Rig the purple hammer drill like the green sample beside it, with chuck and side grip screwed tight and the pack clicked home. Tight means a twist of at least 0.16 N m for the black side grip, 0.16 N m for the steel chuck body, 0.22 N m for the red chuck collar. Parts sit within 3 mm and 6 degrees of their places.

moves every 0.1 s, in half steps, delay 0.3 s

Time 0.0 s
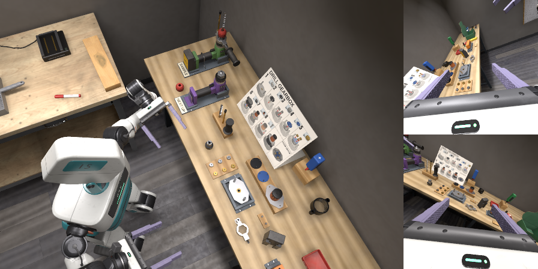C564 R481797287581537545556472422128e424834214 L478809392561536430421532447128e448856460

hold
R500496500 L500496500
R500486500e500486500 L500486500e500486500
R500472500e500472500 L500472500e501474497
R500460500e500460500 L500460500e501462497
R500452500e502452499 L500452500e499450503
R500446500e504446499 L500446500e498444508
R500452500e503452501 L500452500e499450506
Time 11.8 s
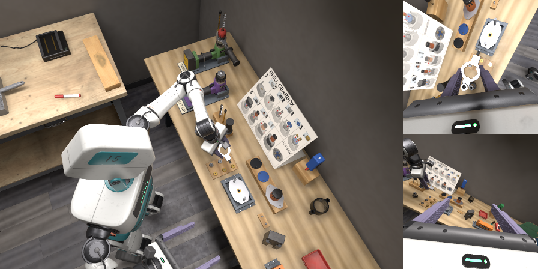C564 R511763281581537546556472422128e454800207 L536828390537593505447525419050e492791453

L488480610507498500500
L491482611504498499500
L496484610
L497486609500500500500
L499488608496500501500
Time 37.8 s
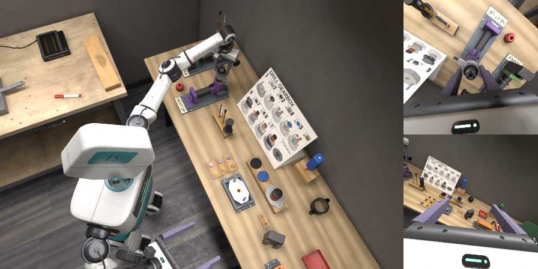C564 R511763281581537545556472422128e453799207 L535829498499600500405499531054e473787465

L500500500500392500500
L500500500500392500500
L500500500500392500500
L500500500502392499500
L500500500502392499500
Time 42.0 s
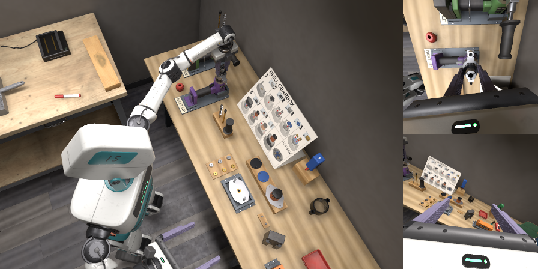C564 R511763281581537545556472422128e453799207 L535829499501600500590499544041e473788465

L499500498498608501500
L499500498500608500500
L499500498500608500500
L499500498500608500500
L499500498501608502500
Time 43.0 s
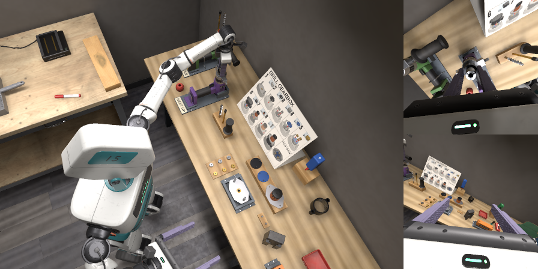C564 R511763281581537545556472422128e453799207 L535830499500600500500500400041e473787465

L500502500500610500500
L500502500500610500500
L499500498500608500500
L500500500500608500500
L500500500500608500500
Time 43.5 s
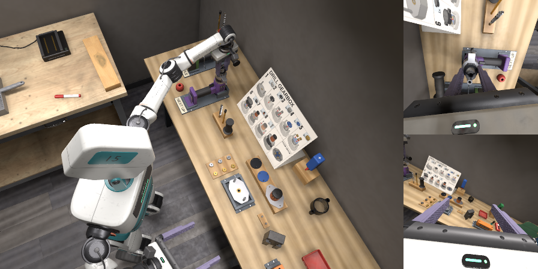C564 R511763281581537545556472422128e453799207 L535830499500600500414500448041e473787465

L500500500500608500500
L500500500500608500500
L500500500500600500513
L500500500500562500500
L500500500500522500500
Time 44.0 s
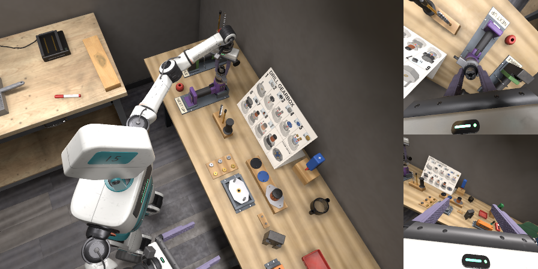C564 R511763281581537545556472422128e453799207 L535830499500600500416500554041e473787465

L500500500500504500500
hold
hold
L500500500500492500500
L500500500500454500500e498496501
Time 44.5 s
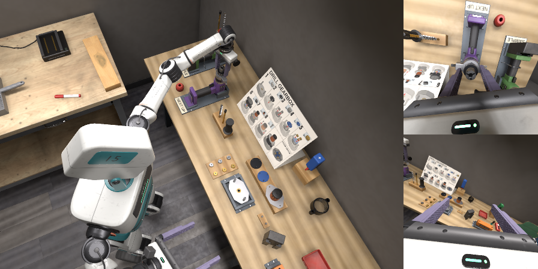C564 R511763281581537545556472422128e453799207 L535830499500600500435500576054e473787465

L500500500500414500500
L500502500500396500500
L500502500500392500500
L500500500500392500500
L500500500500392500500
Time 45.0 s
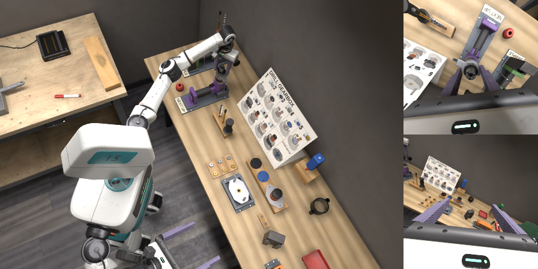C564 R511763281581537545556472422128e453799207 L535830499500600500405500532054e473787465

L500500500500392500500
L500500500500392500500
L500500500500392500500
L500500500500392500500
L500500500500392500500
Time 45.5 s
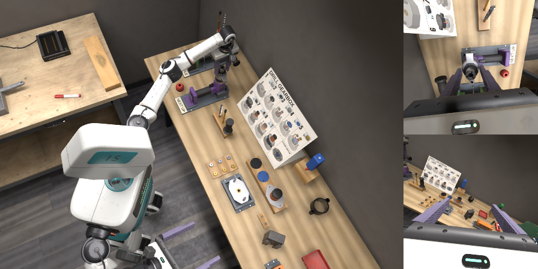C564 R511763281581537545556472422128e453799207 L535830499499600500417500444054e473787465

L500500500500392500500
L500500500500392500500
L500500500502392499500
L500500500502394499500
Re502500499 L500500500500392500500e497494502
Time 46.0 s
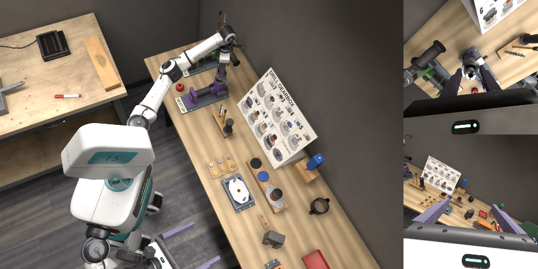C564 R511763281581537545556472422128e453799207 L535830499500600499504499400054e474788465

L500500500500392500500
L500498500500392500500
L500500500500392500500
L500500500500392500500
L500500500500392500500
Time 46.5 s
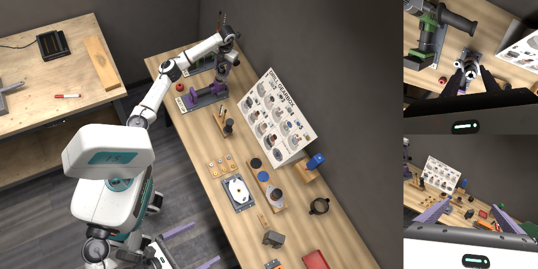C564 R511763281581537545556472422128e453799207 L535830499500600500592500460054e473787465

L500500500500392500500
L500500500500392500500
L500500500500392500500
L500500500500392500500
L500500500500392500500
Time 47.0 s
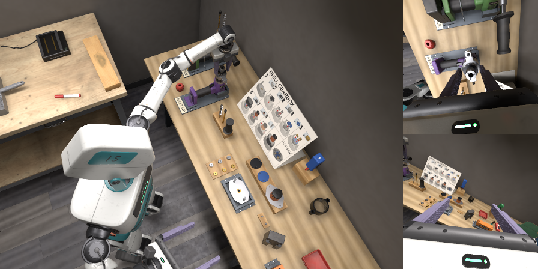C564 R511763281581537545556472422128e453799207 L535830499500600500582500557054e473787465

L500500500500392500500
L500500500500400500500
L499500498500438500500
L499500498500478500500
L500500500
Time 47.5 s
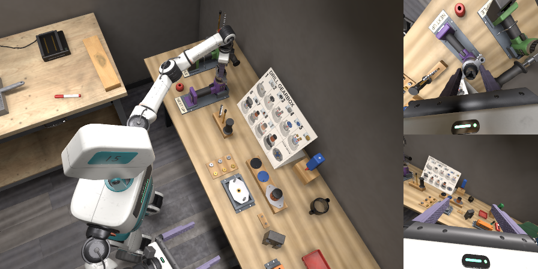C564 R511763281581537545556472422128e453799207 L535830499500600501505499600054e473788465

L500500500500500500472
hold
hold
hold
hold
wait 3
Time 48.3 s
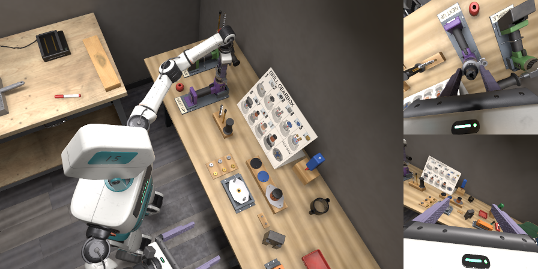C564 R511763281581537545556472422128e453799207 L535830498500600501486499599054e473788465

hold
hold
L500500500500546500500
L500500500500592500500
L500500500500608500500
L502500499500608500500
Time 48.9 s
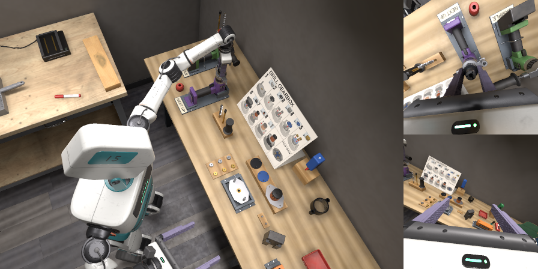C564 R511763281581537545556472422128e453799207 L535830499500600501491499600041e473788465

L502500499500608500500
L502500499500608500500
L501500497500608500500
L499500498500608500500
L499500498500608500500
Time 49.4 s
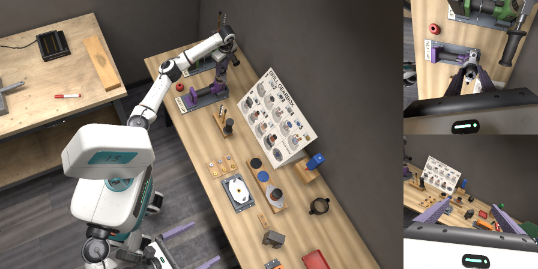C564 R511763281581537545556472422128e453799207 L535830499501600500579499561041e473788465

L499500498500608500500
L499500498501608502500
L499500498501608502500
L499500498500608500500
L499502498500608500500
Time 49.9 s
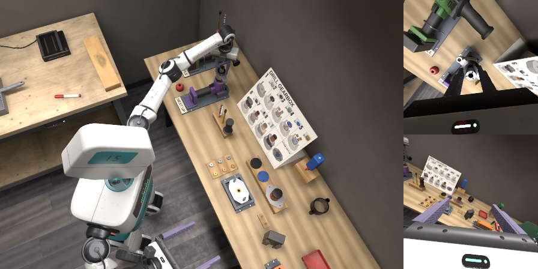C564 R511763281581537545556472422128e453799207 L535830499501600500594499465042e473788465

L499500498501608502500
L499500498501608502500
L497502499501608502500
L497502499501608502500
L497502499501608502500e500494500
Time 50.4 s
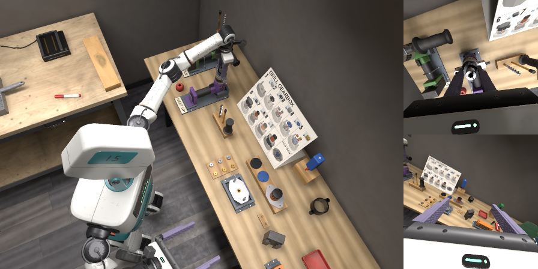C564 R511763281581537545556472422128e453799207 L536830498500600500519500402042e473788465

Re504502502 L498502501501608502500
L498500501500608500500
L500500500500608500500
L500500500500608500500
L500500500500608500500
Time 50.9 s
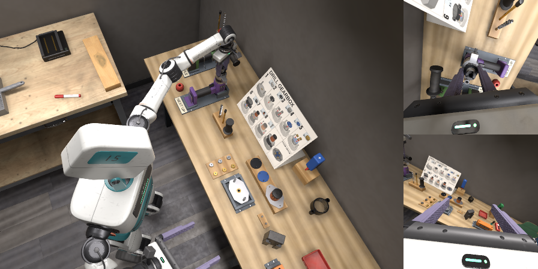C564 R511763281581537545556472422128e453799207 L535830499500600500427500432042e473787465

L500500500500608500500
L500500500500608500500
L500500500500608500500
L500500500500600500512
L500500500500562500500
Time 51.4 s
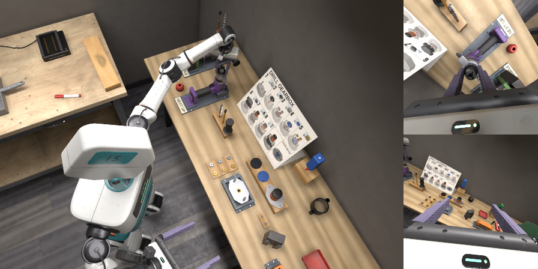C564 R511763281581537545556472422128e454800207 L535830498500600500404500527041e473787465

L500500500500522500500
L500500500500504500500
hold
hold
hold
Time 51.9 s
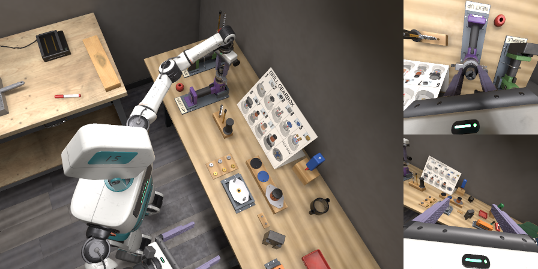C564 R511763281581537545556472422128e454800207 L535830499500600500435500576041e473787465

hold
L500500500500492500500
L500500500500454500500e500496500
L500500500500414500500
L500500500500396500500
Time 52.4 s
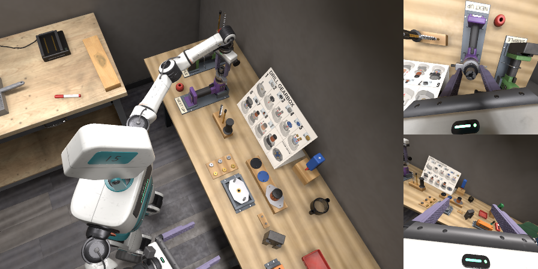C564 R511763281581537545556472422128e454800207 L535830499500600500434500575053e473787465

L500502500500394500500
L500500500500392500500
L500500500500392500500
L500500500500392500500
L500500500500392500500
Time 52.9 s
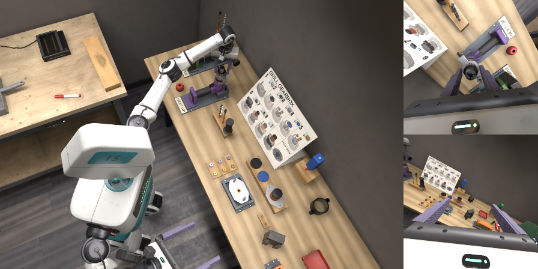C564 R511763281581537545556472422128e453800207 L535830499500600500400499502054e473787465

L500500500500392500500
L500500500500392500500
L500500500500392500500
L500500500500392500500
L500500500502392499500
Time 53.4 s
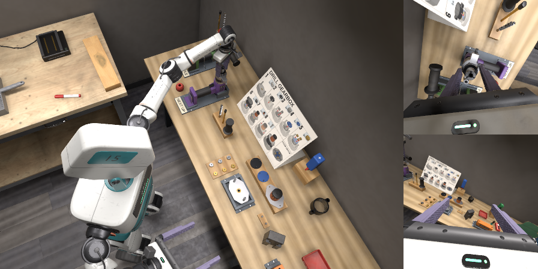C564 R511763281581537545556472422128e453800207 L535830499499600500446499416054e473787465

Re502500499 L500500500502392499500e492494503
L500500500500392500500
L500498500500392500500
L502500499500394500500
L500500500500392500500
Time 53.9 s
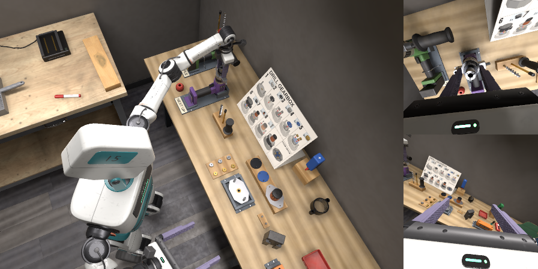C564 R511763281581537545556472422128e453800207 L535830499500600500543500410054e473787465

L500500500500392500500
L500500500500392500500
L500500500500392500500
L500500500500392500500
L498500501500392500500
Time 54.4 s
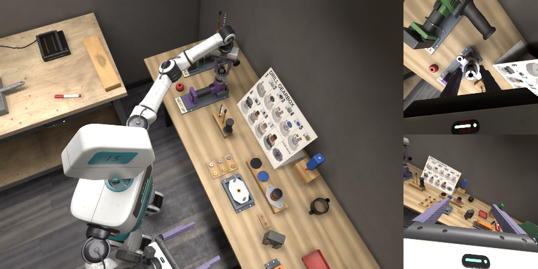C564 R511763281581537545556472422128e454799207 L535830498500600500599500489054e473787465

L498502501500392500500
L500500500500392500500
L502500499500392500500
L500500500500392500500
L500500500500400500500
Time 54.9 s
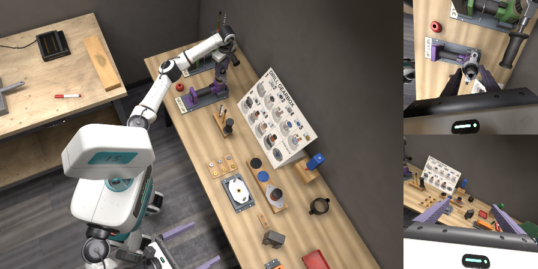C564 R511763281581537545556472422128e454799207 L535830499500600500553500585054e473788465

L500500500500438500500
L500500500500478500500
L500500500
L500500500500500500472
hold
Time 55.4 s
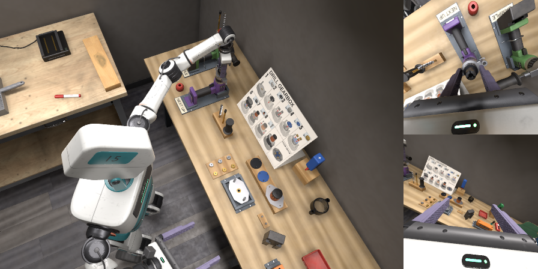C564 R511763281581537545556472422128e454799207 L535830499500600501487499599053e473788465

hold
hold
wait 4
L500500500500546500500
L500500500500592500500
L500500500500608500500
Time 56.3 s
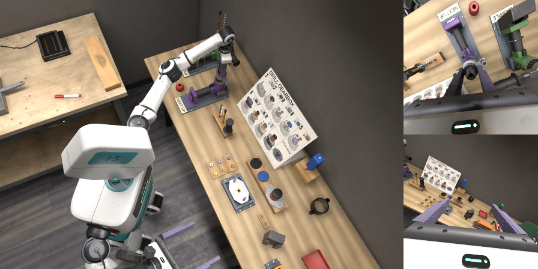C564 R511763281581537545556472422128e454799207 L535830499500600501487499599041e473788465

L500500500500610500500
L500500500500610500500
L500500500501610502500
L500500500501610502500
L499500498500610500500
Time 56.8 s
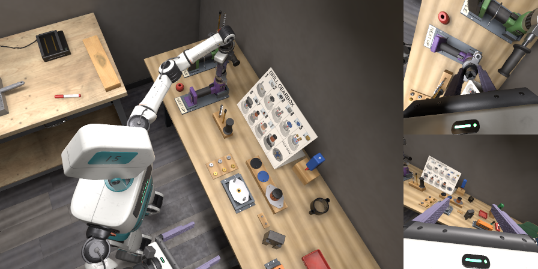C564 R511763281581537545556472422128e454799207 L535830499501600500566499575041e473788465

L499500498500610500500
L499500498500610500500
L499500498498610501500
L499500498498608501500e502496499
L499500498500608500500
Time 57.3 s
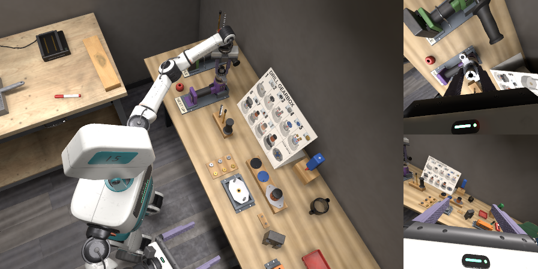C564 R511763281581537545556472422128e454799207 L535830499501600500598500482041e472788465

L499500498500610500500
L499500498500610500500
L499500498501610502500
L499500498501610502500
L499500498500610500500
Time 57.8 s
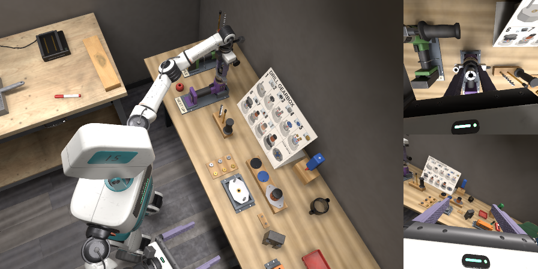C564 R511763281581537545556472422128e453799207 L535830499500600500545500410041e472787465

L500500500500610500500
L499500498501608502500
L499500498501598502500
L499500498500586500500
L500500500500580500500
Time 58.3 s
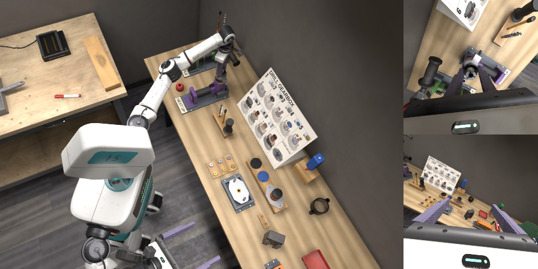C564 R511763281581537545556472422128e453799207 L535830499500600500446500416041e473787465

L498500501500576500500
L500500500500570500500
L499500498498558501500
L499500498500534500500
hold
